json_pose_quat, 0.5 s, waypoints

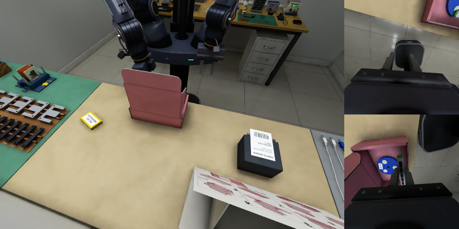R 472 -129 114, 4 24 -97, -98 19 0, 16. L 393 119 142, 0 0 -100, -9 -100 0, 40. Base. Camera 1015 -14 554, -64 -2 -76, -6 100 2
{"right": {"position": [0.472, -0.129, 0.114], "rotation": [0.092, -0.633, 0.764, 0.079], "gripper": 0.016}, "left": {"position": [0.393, 0.119, 0.142], "rotation": [0.001, -0.999, 0.044, -0.001], "gripper": 0.040}, "base": [0.000, 0.000, 0.000]}

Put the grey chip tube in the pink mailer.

{"right": {"position": [0.501, -0.107, 0.042], "rotation": [0.091, -0.637, 0.761, 0.079], "gripper": 0.013}, "left": {"rotation": [0.001, -0.999, 0.044, 0.000]}}
